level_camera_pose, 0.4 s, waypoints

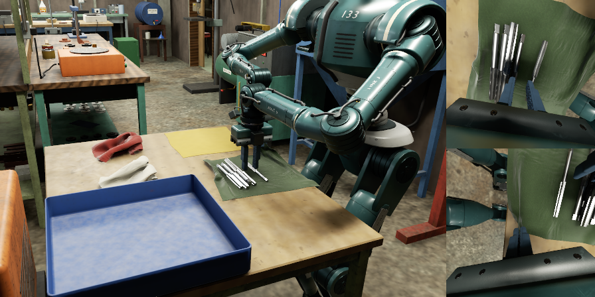R 136 471 1238, 7 99 -15, -73 -5 -69, 2. L 87 481 1081, -1 100 0, 92 1 39, 24. Base. Camera 518, 1 37 93, 100 -2 0
R534618559507599485427495431002 L522620520499600500592501539024 B500500500

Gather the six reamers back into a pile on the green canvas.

R534618559508599485428495431000 L522624520
